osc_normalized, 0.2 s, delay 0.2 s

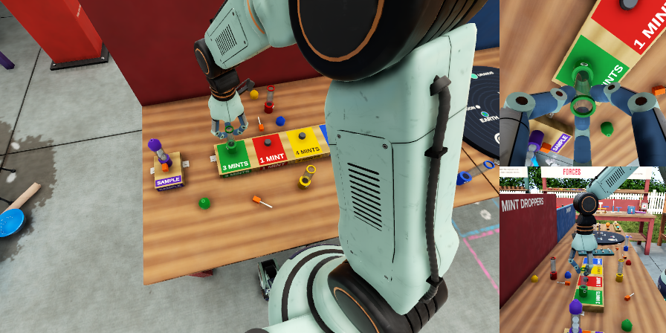R 447 155 144, 0 -1 -100, -100 -3 0, 19, tips 0 -17 145, 16 8 145, -16 8 145. Base. Head -14 62. Camera 34 194 685, 45 -11 -88, -24 -97 0

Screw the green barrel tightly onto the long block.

[0.000, 0.000, 0.000, 0.002, 0.004, -0.104, 0.94, 0.000, 0.000, 0.000, 0.000, 0.000, 0.000, 0.000, 0.000, 0.000, 0.000, 0.000, 0.000, 0.000, 0.000]
